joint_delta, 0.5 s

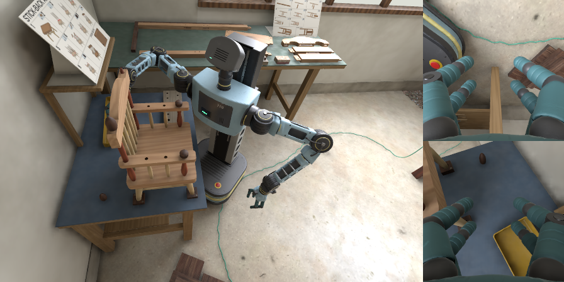R joints 89 114 -76 135 -80 51 -89, 426 -356 830, 70 27 -66, 36 -93 -1, 50, tips 19 -33 131, 19 33 131, -19 33 131, -19 -33 131. L joints 87 111 -146 124 -127 32 73, 197 380 445, 15 -15 -98, 71 71 0, 50, tips 19 33 131, 19 -33 131, -19 -33 131, -19 33 131. Torso joints 425. Base. Camera 807 381 1595, -56 -30 -77, -56 82 9

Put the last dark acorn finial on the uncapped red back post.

R426315349316486242360499t500500500i500500500m500501500r500499500 L500499499499500500500499t500500500i500500500m500500500r500500500 B500500500
